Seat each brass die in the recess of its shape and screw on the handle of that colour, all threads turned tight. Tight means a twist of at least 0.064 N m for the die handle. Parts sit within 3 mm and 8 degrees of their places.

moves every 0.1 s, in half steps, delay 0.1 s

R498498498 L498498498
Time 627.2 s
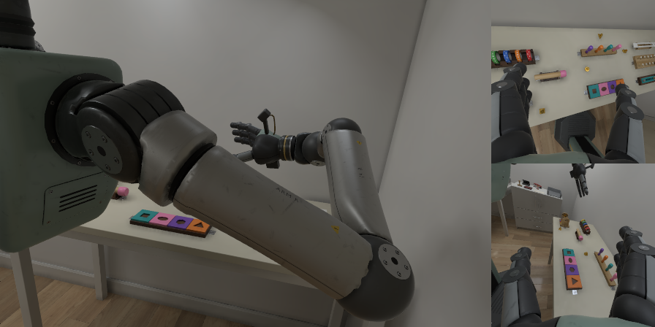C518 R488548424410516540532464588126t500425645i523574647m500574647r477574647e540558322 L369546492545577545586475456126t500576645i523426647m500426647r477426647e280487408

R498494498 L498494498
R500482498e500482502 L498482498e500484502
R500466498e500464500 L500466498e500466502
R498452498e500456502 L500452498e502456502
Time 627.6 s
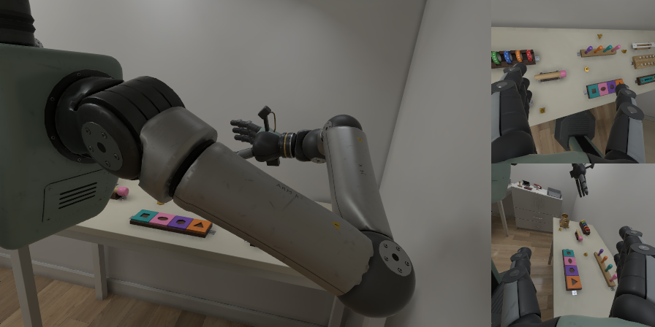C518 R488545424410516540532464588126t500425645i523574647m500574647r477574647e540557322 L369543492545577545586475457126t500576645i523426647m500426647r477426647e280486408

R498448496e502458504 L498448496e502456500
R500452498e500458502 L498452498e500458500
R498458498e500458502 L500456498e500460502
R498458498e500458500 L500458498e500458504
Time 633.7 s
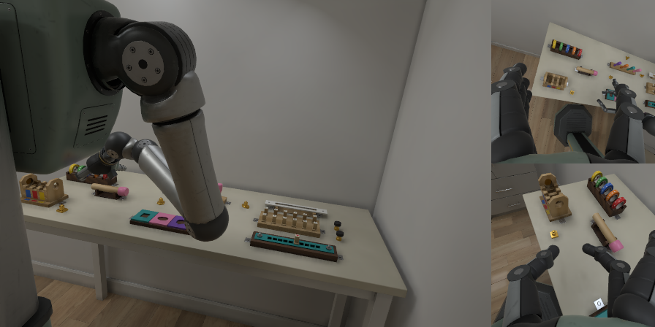C518 R375593468438561550556489582032t500471645i523602629m500521646r477602629e480582391 L316522478525577559597475493126t500576645i523426647m500426647r477426647e266463366

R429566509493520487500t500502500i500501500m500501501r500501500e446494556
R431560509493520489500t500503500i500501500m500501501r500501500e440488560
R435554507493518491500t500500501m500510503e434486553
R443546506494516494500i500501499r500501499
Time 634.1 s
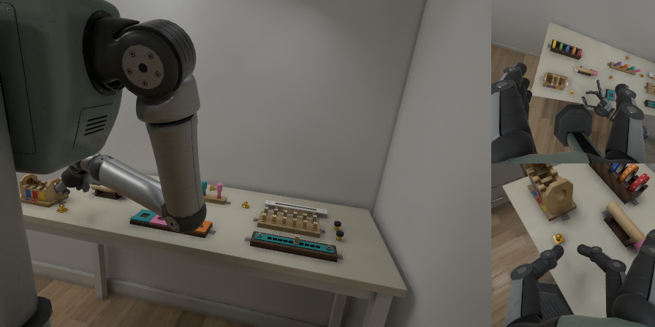C518 R358608470452570553566489574021t500477644i523602630m500516646r477602630e467582401 L316522478525577559597475493126t500576645i523426647m500426647r477426647e266463366

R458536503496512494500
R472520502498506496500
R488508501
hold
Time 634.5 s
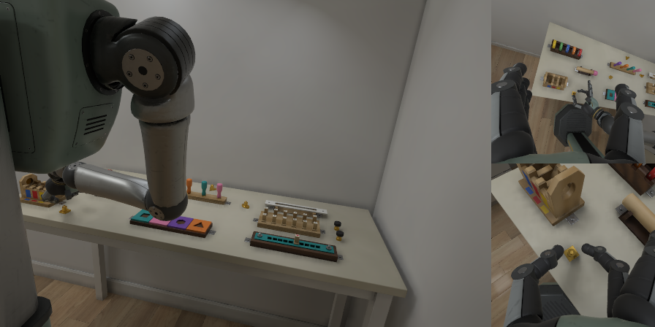C518 R348616471460574554572489568026t500477645i523603629m500521647r477603629e456579407 L315522478525577559596475493126t500576645i523426647m500426647r477426647e266463366

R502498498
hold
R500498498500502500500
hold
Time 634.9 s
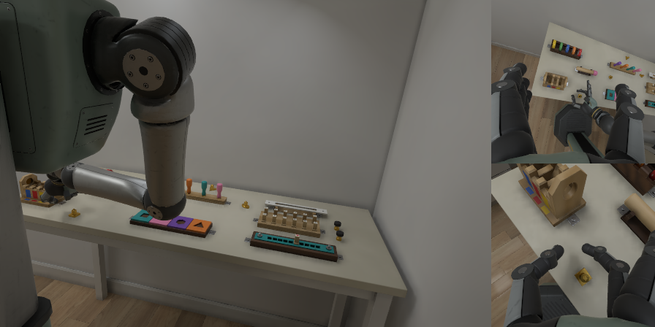C518 R348616471460574554572489568026t500477645i523603629m500521647r477603629e455579407 L316522478525577559596475493126t500576645i523426647m500426647r477426647e266463366

R504494496500502500500
R511490493500506500500
R521484485500512500500
R534482478498520500500
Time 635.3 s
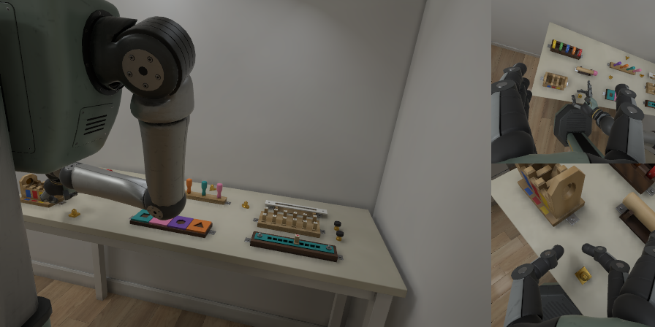C518 R349616471462574555574489566026t500477645i523603629m500521647r477603629e455579408 L316522478525577559596475493126t500576645i523426647m500426647r477426647e266463366

R542492473498524500500
R544506473498522500500
R538516479500518498500
R525516486500512498500
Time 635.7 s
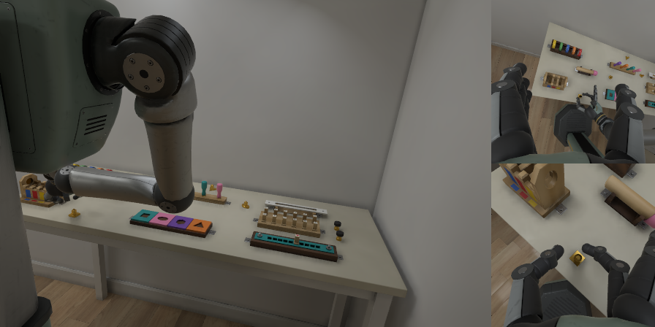C518 R357615466470575559583490555026t500477645i523603629m500521647r477603629e460577413 L316522478525577559596475493126t500576645i523426647m500426647r477426647e266463366

R513512491500508500500
hold
R500498496500500500500
R502498498
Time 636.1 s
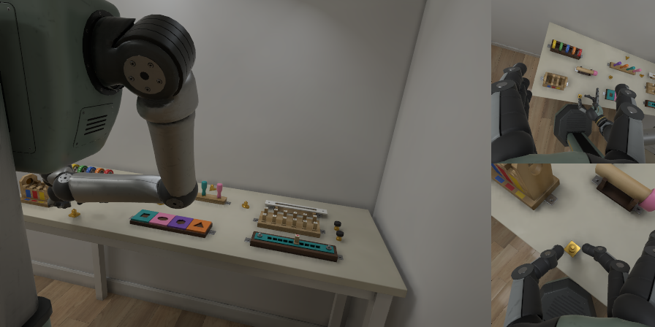C518 R360617464474575561587490549026t500477645i523603629m500521647r477603629e461575416 L316522478525577559596475493126t500576645i523426647m500426647r477426647e266463366

hold
R502502500t500503500m500497500
R500506502t500504500m500495500
R498512504t500504500m500496500
